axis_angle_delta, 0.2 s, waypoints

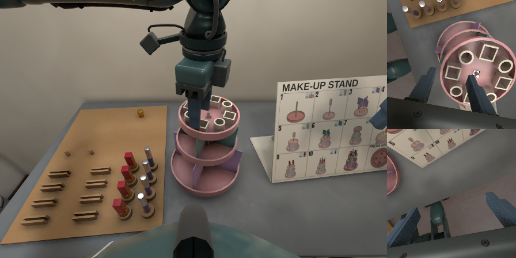R 302 -351 320, -1 -1 -100, -16 -99 1, 110. L 388 -14 269, 0 0 -100, 93 -37 0, 51. Base. Camera 111 0 498, 71 0 -70, 0 -100 0

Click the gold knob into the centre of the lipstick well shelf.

right position: 0.0 0.0 0.0
left position: 2.3 2.0 1.6; rotation: 0.35 -0.12 -0.93 4.3
base: 0.0 0.0 0.0
